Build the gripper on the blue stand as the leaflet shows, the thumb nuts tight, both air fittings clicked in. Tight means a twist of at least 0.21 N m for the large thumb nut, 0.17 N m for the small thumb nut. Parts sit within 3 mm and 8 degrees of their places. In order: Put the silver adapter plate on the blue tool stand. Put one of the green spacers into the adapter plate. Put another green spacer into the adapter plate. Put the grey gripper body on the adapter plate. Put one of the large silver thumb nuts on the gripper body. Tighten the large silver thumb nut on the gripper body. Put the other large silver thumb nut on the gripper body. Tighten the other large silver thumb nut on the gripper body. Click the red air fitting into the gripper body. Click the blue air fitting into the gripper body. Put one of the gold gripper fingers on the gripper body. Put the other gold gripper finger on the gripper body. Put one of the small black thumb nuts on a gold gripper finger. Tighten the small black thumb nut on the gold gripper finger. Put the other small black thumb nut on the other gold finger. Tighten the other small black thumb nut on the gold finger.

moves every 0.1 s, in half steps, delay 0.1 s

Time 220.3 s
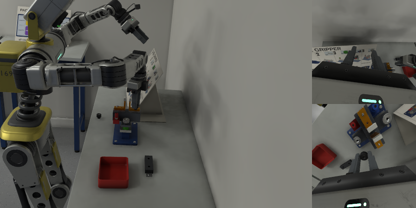C525 R493665595499600500526500597022e474603523 L499611666575564485481500402045e407607716

R508510558501454498500
R504516530501474498500
R503512511
hold
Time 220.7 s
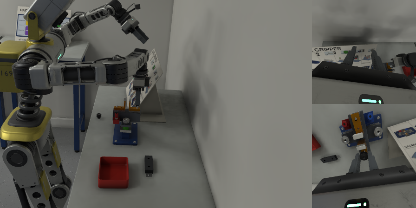C525 R494667605500600500497500600022e474606536 L499611666575564485481500402045e407607716

R500500500
hold
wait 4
R500502500
R500506500
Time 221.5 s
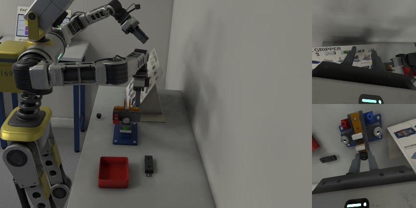C525 R494667606500600500497500600022e474606536 L499611666575564485481500402045e407607716

R500510500
R500510500
R500508500
hold
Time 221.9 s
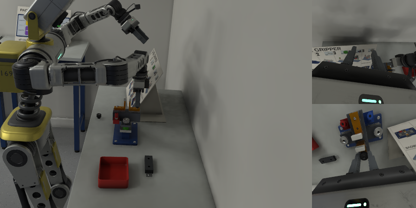C525 R494669606500600500497500600022e474607536 L499611666575564485481500402045e407607716

hold
R500500500500544500500
R500500500500586500500
R500500500500604500500
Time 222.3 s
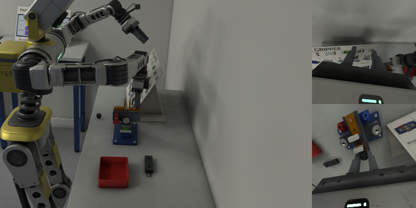C525 R494669606500600500518500598022e474607537 L499611666575564485481500402045e407607716

R500500500500606500500
R500500500500608500500
R501500498500608500500e499490502
R499500497500606500500
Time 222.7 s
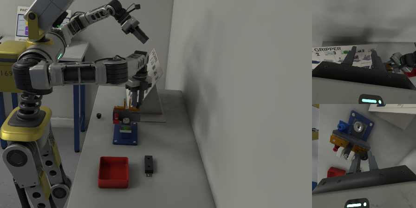C525 R494669606500600500582500557022e474606537 L499611666575564485481500402045e407607716

R498500499500606500500
R498500499500606500500
R498500499500608500500
R498500499500608500500
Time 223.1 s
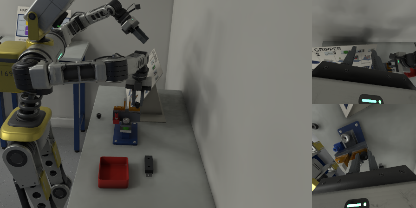C525 R494669606500600500599500483022e474604537 L499611666575564485481500402045e407607716

R498500499500606500500e498486503
R498502499500606500500
R498502499502606501500
R498502499502606501500
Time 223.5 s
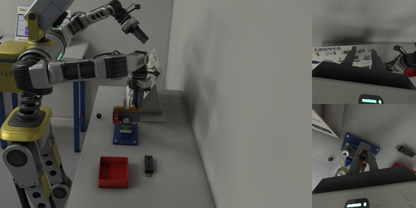C525 R494669606501600500558499418022e474602538 L499611666575564485481500402045e407607716

R497502501500606500500
R497500501500608500500
R497500501502608501500
R497502501502606501500e497484505
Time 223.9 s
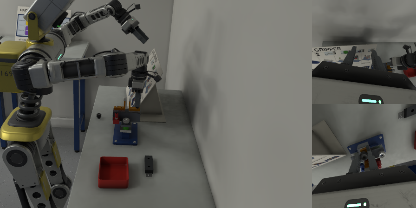C525 R494669606501600500482500402022e473600538 L499611666575564485481500402045e407607716

R497502501500606500500
R497502501502606501500
R499502502502606501500
R499502502502606501500
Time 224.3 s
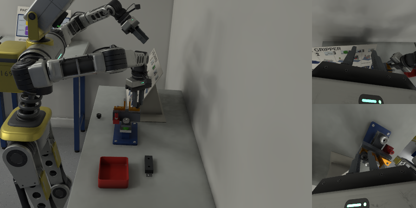C525 R494669605501600500418500442022e473596539 L499611666575564485481500402045e407607716

R498500503500600500500
R498500503500564500500
hold
hold
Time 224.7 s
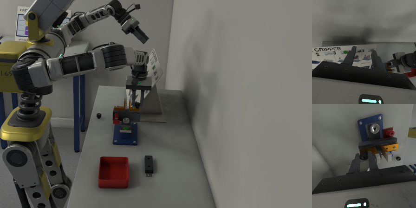C525 R494669605500600499400500496022e472594540 L499611666575564485481500402045e407607716

hold
R499500502502500501510
R499500502500500500504
hold
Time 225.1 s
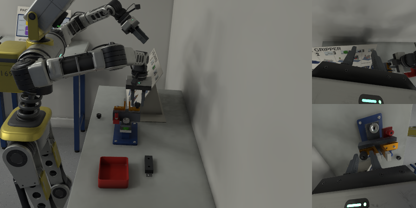C525 R494669606500600500400500497029e472594540 L499611666575564485481500402045e407607716

hold
R500498500502476501500
R500494500502432501500
R501490498500402500504
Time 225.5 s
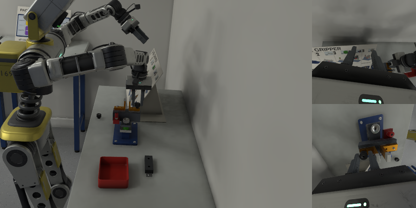C525 R494669606500600500403500475026e472595539 L499611666575564485481500402045e407607716

R501488498498392499500
R500490500500390500500
R500494500500390500500
R500498500500390500500
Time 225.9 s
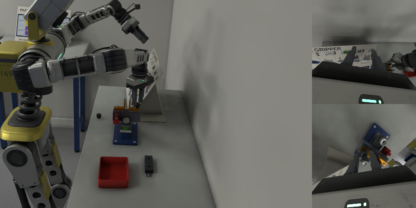C525 R494667606500600500442500418030e473597539 L499611666575564485481500402045e407607716

R500502500500390500500
R500502500500390500500
R500500500500390500500
R500500500500390500500
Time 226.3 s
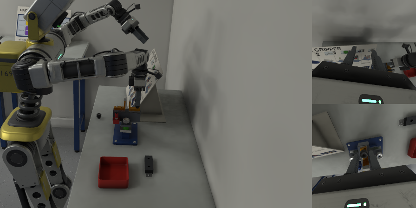C525 R494667606500600500519500402030e473600538 L499611666575564485481500402045e407607716

R500500500500390500500
R500500500500390500500
R500500500500390500500e501506498
R500500500500390500500
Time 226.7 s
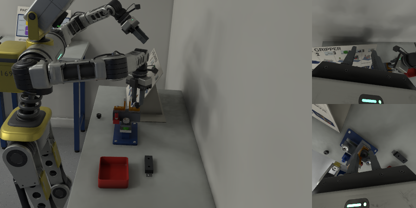C525 R494667606500600499589500455030e474602537 L499611666575564485481500402045e407607716

R500500500500390500500
R500500500500390500500
R500500500500390500500
R500500500500390500500
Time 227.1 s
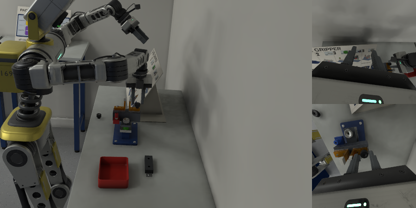C525 R494667606500600500597500524030e474604537 L499611666575564485481500402045e407607716

R500500500500390500500
R500500500500390500500
R500500500500390500500
R500502500500390500496
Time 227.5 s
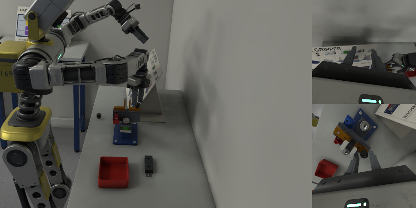C525 R494667606500600500549500587030e474606536 L499611666575564485481500402045e407607716

R500508500500390500500
R500512500500390500500
R500512500500390500500
R500508500498390499500
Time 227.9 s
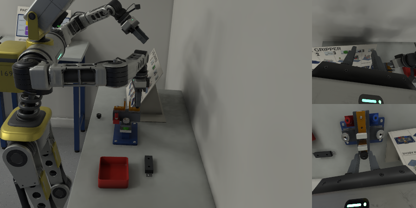C525 R494669606500600500462500592026e474609536 L499611666575564485481500402045e407607716

R500504500498392499500
R500502500500414500500
R500500500500456500500
hold
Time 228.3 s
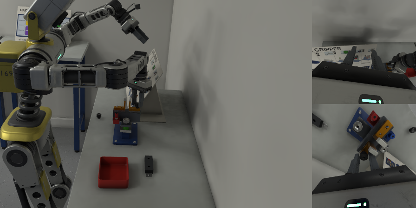C525 R494669606500600500417500556026e475610536 L499611666575564485481500402045e407607716

hold
hold
R500500500500502500473
hold
hold
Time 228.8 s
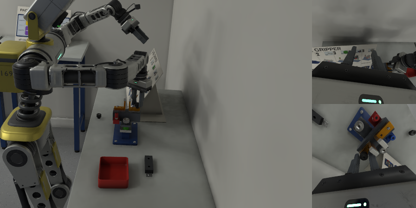C525 R494669606500600500417501555026e475610536 L499611666575564485481500402045e407607716

hold
R500500500500524500500e499490502
R500500500500566500500 Le498496499
R500500500500598500500
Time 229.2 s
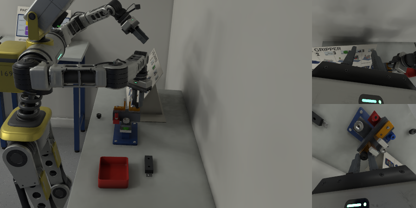C525 R494669606500600500421500561023e474609536 L499611666575564485481500402045e407607716

R500500500500608500500
R500500500500610500500
R500500500500610500500
R500500500500610500500
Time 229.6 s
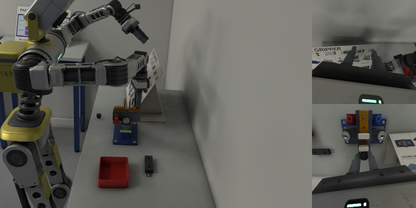C525 R494669606500600500494500600023e474607537 L499611666575564485481500402045e407606716

R500500500500610500500
R500500500500612500500
R500500500500612500500
R500500500500610500500
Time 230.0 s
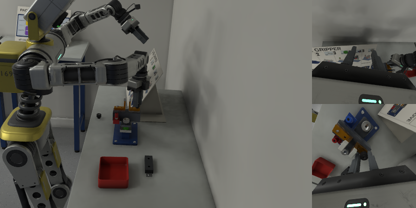C525 R494669606500600499568500573023e474606537 L499611666575564485481500402045e407606716

R500500500500610500500
R500500500500610500500
R498500499501610498500
R498500499501610498500
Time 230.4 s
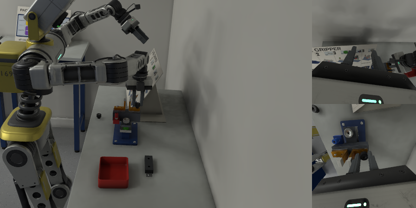C525 R494669606500600500600500501023e474605537 L499611666575564485481500402045e407606716

R501500498500610500500
R501502498502610501500
R498502499500610500500
R498500499500610500500e498484503
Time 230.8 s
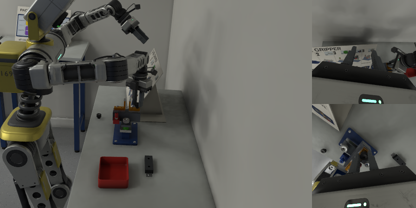C525 R494669606500600500577500436023e474604537 L499611666575564485481500402045e407606716

R498500499500610500500
R498500499500610500500
R498500499500610500500
R498500499500610500500
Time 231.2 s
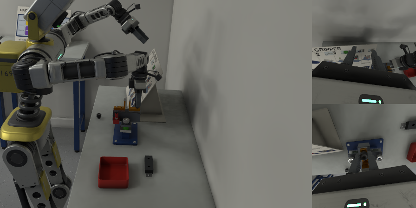C525 R494669606501600500506500400023e474601538 L499611666575564485481500402045e407606716

R497500501500612500500
R497500501500612500500
R499502502502610501500
R499502502501610503500
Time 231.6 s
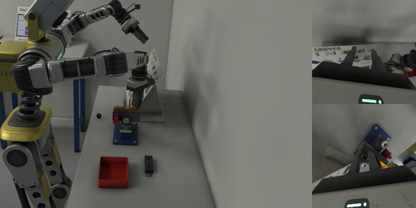C525 R494669606501600500431500427023e473599538 L499611666575564485481500402045e407606716

R499500502502610501500
R499500502500586500500
R499500502500542500500
hold
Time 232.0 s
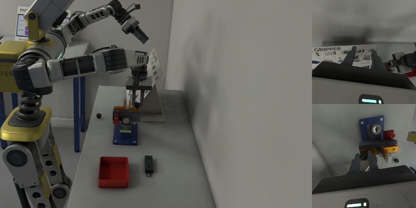C525 R494669605500600500400500493023e472597539 L499611666575564485481500402045e407606716

hold
R499500502500500500510
R499500502500500500504
hold
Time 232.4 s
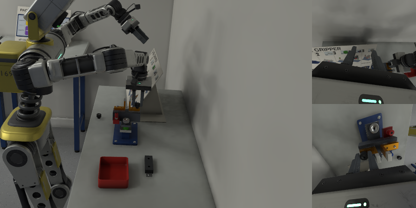C525 R494669605500600500400500498023e472596539 L499611666575564485481500402045e407606716

hold
R501500498500492500500
R501496498500454500500
R500490500500414500504
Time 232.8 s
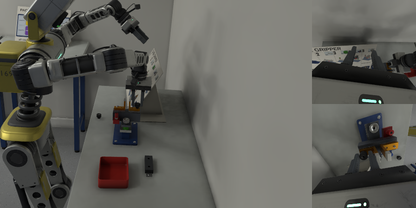C525 R494669606500600500400500496027e472596539 L499611666575564485481500402045e407606716

R500488500500394500500
R500490500500390500500
R500494500500390500500
R500498500500390500500
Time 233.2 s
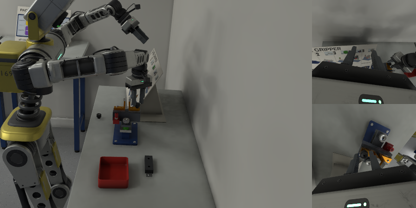C525 R494667606500600500427500432030e473598538 L499611666575564485481500402045e407606716

R500498500500390500500
R500500500500390500500
R500500500500390500500
R500500500500390500500e500502500
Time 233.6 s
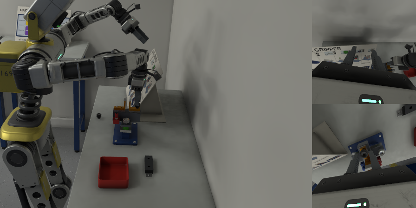C525 R494667606500600500499500400031e473601537 L499611666575564485481500402045e407606716

R501500498500388500500
R500500500500388500500
R500500500500390500500
R502500501501390498500
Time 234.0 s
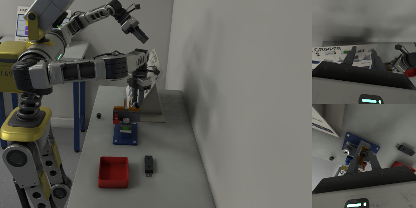C525 R494667606500600500572500431031e474602537 L499611666575564485481500402045e407606716

R500500500500390500500
R500500500500390500500
R500500500500390500500
R500500500500390500500
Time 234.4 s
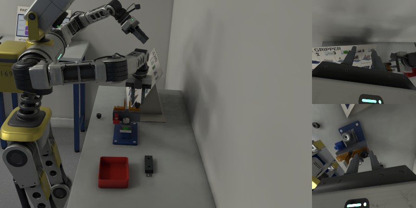C525 R494667606500600500600500504031e474604537 L499611666575564485481500402045e407606716

R500500500500390500500
R500500500500390500500
R500500500500388500500
R500502500500388500496
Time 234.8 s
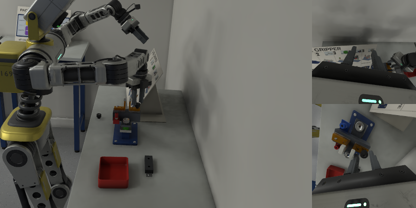C525 R494667606500600500558500582031e474607536 L499611666575564485481500402045e407606716

R500506500500390500500
R500510500500390500500
R500510500500390500500
R500510500500390500500
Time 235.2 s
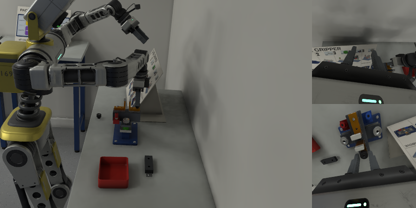C525 R494668606500600500480500598027e474609536 L499611666575564485481500402045e407606716

R500508500500390500500
R500504500500396500500
R500500500500434500500
hold
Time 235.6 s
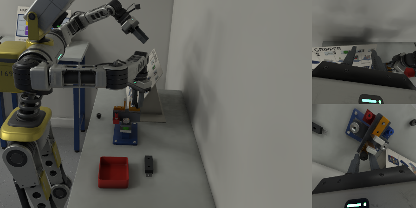C525 R494669606500600500422500563027e475610536 L499611666575564485481500402045e407606716

hold
hold
R500500500500500500473
hold
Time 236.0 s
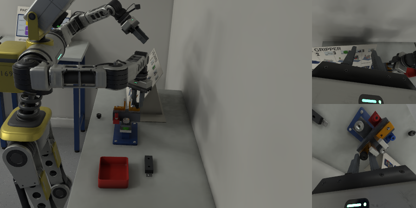C525 R494669606500600500416500554027e475610536 L499611666575564485481500402045e407606716

hold
hold
R500500500498524499500
R500500500500566500500e500492500
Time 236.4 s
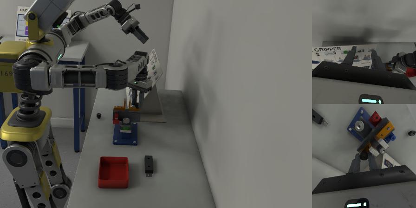C525 R494669606500600500417500556023e475610536 L499611666575564485481500402045e407606716

R500500500500598500500
R500500500500610500500
R500500500500610500500
R500500500500610500500
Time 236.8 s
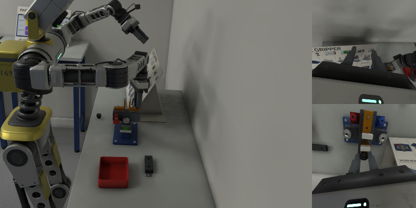C525 R494669606500600500473500596023e475609536 L499611666575564485481500402045e407606716

R500500500500610500500
R500500500500610500500
R500500500500610500500
R500500500500610500500e499490502
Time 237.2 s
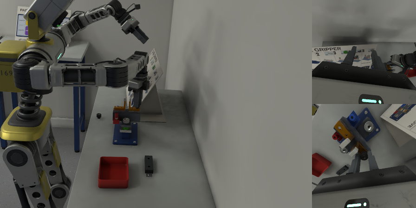C525 R494669606500600500551500586023e474608536 L499611666575564485481500402045e407606716

R500500500500610500500
R500500500500612500500
R500500500500612500500
R498500499500610500500
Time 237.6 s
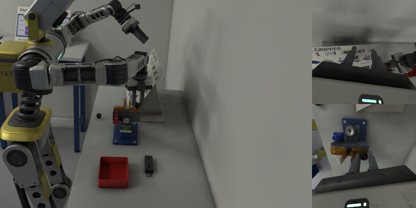C525 R494669606500600500598500522023e474607537 L499611666575564485481500402045e407606716

R498500499500610500500
R498500499500610500500
R498500499500610500500e498484503
R498500499502610501500
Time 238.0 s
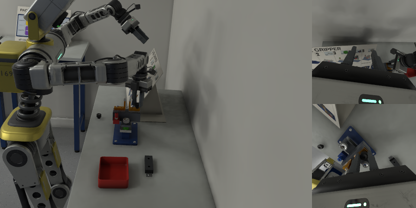C525 R494669606501600500583499445023e474606537 L499611666575564485481500402045e407606716

R498500499502610501500
R498500499502610501500
R498500499501610503500
R498500499501610503500
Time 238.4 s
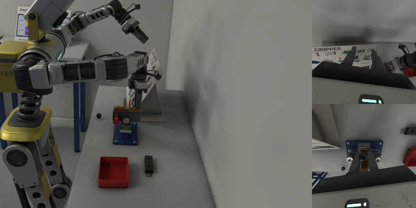C525 R494669606501600500518500402023e474603537 L499611666575564485481500402045e407606716

R498500499500610500500
R498500499500610500500
R498500499500610500500
R500500500500610500500
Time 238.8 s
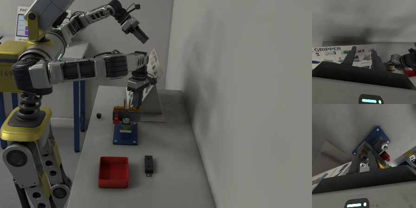C525 R494669606500600500433500426023e473601538 L499611666575564485481500402045e407606716

R500500500500610500500
R500500500500612500500
R500500500500586500500
R500500500500542500500
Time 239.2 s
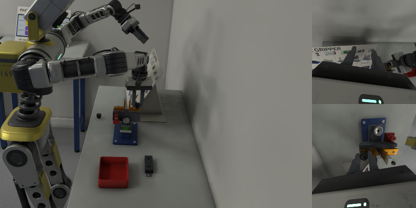C525 R494670606500600500401500486023e473599539 L499611666575564485481500402045e407606716

R500500500500512500500
hold
hold
R500500500500500500510
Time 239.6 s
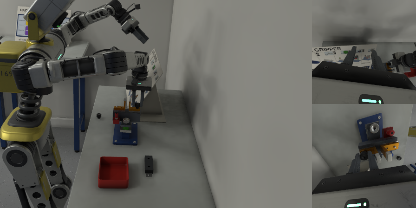C525 R494670606500600500400500497023e473598539 L499611666575564485481500402045e407606716

R500500500500500500504
hold
hold
R500496500500476500500
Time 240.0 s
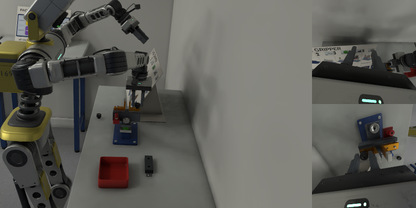C525 R494670606500600500400500497027e473598539 L499611666575564485481500402045e407606716

R500492500500432500500
R500490500500400500504
R500490500500392500500
R500490500500390500500
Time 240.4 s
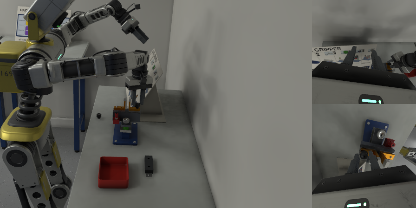C525 R494668606500600500415500447031e473599538 L499611666575564485481500402045e407606716

R498494499500390500500
R500500500500390500500
R500502500500390500500
R500500500500390500500
